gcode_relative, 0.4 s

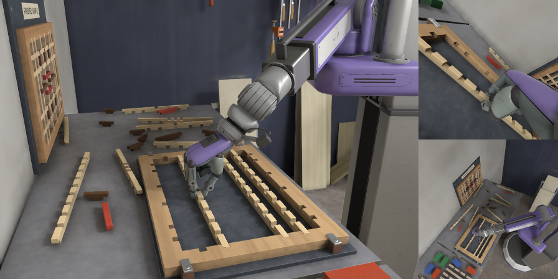R 452 489 826, 9 -3 -100, 94 34 7, 0, tips 16 41 121, 18 63 123, 7 33 70, -7 29 64, -17 31 57. Base. Camera 398 1187 1202, 5 -94 -34, -100 -5 0

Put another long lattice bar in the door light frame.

G91 G1 X0.6 Y-0.2 Z8.1
M100 (thumb) -0.8 -4.4 -0.4
M100 (index) -2.0 4.3 0.4
M100 (ring) 0.6 -0.3 1.8
M100 (little) 0.2 0.0 1.6
